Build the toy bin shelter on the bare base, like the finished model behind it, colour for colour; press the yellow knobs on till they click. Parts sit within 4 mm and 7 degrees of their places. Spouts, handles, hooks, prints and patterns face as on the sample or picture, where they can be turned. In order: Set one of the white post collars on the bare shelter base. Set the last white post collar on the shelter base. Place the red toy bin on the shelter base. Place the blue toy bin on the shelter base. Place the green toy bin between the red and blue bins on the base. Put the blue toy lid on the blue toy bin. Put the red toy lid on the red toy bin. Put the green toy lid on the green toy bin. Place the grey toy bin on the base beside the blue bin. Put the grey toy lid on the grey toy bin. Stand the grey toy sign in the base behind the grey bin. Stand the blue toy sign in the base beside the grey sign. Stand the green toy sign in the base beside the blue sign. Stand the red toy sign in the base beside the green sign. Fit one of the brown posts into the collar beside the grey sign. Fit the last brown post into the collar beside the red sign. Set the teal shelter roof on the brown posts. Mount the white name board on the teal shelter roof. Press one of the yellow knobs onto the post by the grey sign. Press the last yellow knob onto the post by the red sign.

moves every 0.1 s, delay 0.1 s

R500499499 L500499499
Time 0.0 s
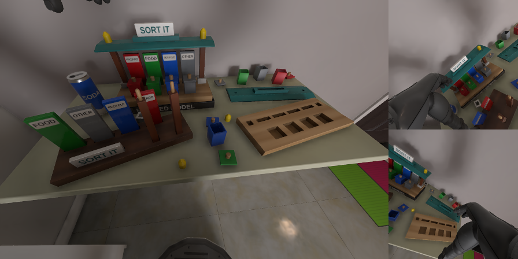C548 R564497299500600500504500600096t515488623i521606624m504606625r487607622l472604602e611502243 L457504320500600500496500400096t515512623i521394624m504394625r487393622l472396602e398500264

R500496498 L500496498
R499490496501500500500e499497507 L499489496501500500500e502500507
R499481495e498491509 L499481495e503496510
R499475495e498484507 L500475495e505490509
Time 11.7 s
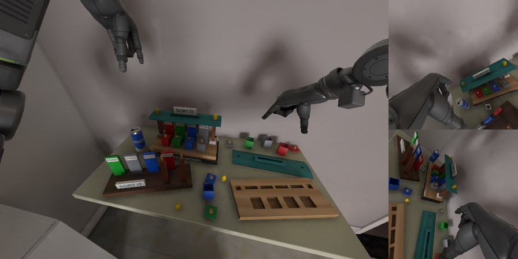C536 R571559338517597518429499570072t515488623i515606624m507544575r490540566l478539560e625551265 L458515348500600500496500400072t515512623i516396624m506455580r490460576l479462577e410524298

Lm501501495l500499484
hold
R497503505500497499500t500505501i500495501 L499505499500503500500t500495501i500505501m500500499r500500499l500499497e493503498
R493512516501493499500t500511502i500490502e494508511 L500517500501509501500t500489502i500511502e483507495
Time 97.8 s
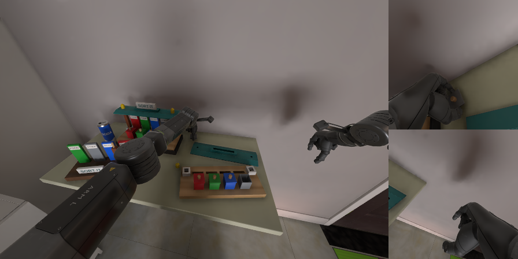C535 R618596340500600500535500594037t515511624i515583626m506543574r490540566l479539559e633553242 L499622404500600500495500400023t515480625i515427626m506457574r490460566l478461560e461568309

L516476468500499500500t501490498i502510498m500500497r500500497l501500497
L524476457t501488498i502511498
L529480450t501487498i501512497m500500497r500500497l501500497
Re500496500 L531482449499499500500t501488498m500500497r500500497e494496501
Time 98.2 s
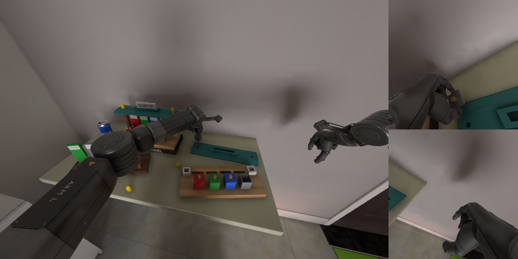C535 R618596340500600500535500594037t515511624i515583626m506543574r490540566l479539559e633553241 L508613388500600501496501400022t515479624i516428626m506457571r490460563l479461556e445563312

R499499499 L531484449m500500497l500500498e498490500
L531485449m500500497r500500497l500500498e504488500
L530486449500499500500e508489500
L532487448m500500497r500499497l500499498e514493499
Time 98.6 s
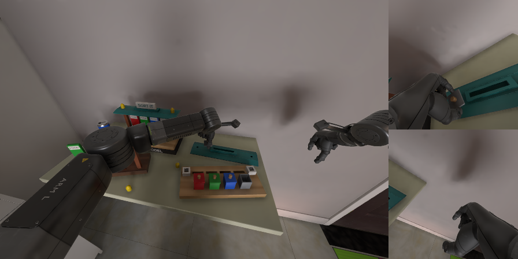C535 R618596340500600500535500594037t515511624i515583626m506543574r490540566l479539559e633552241 L520608368500600500498500400022t515480624i515428625m506457567r490460559l479460554e445560312

L532489448e519494499
L532490448499499500500m500500497l500499498e522494498
L531493448e526496497
L531493449m500499498r500499499l500499499e529497496
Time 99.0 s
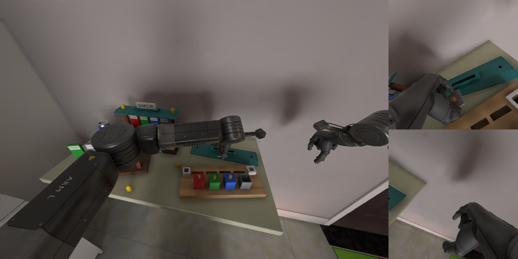C535 R618596340500600500535500594037t515511624i515583626m506543574r490540566l479539559e633552242 L532604347500600500499500400022t515480624i515428625m506456564r490459557l478459552e452557312

L531494448500499500500e532497494
L530498449e533499493
L526502457m500499500r499498499
L519508468
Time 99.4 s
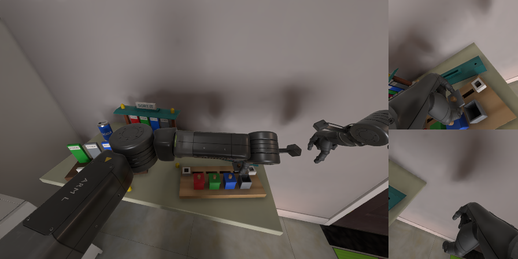C535 R618596340500600500535500594037t515511624i515583626m506543574r490540566l479539559e633552242 L544603328500600501500501400023t515480624i515428625m506455563r490458556l478458551e464557309

L509507482
L502503493
hold
hold
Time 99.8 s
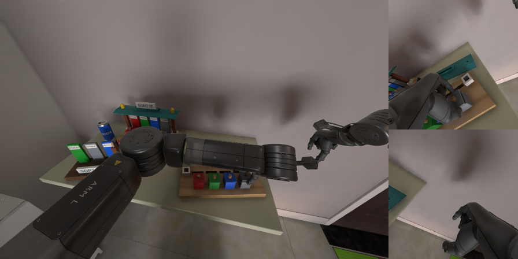C535 R618596340500600500535500594037t515511624i515583626m506543574r490540566l479539559e633552242 L547605323500600500500500400023t515480624i515428625m506455563r490457556l478458551e468558308

hold
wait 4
L499499500
L499501501
L500502501
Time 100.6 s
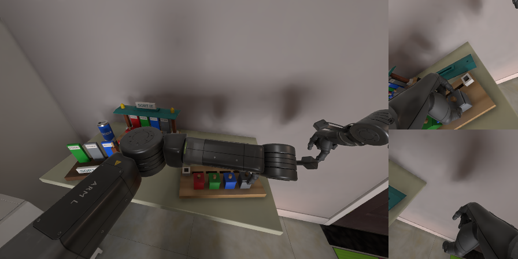C535 R618596340500600500535500594037t515511624i515583626m506543574r490540566l479539559e633552242 L547605323500600500500500400023t515480624i515428625m506455563r490457556l478458551e468558308

L499503501
L499503500500501500500
L499504499
L499504499
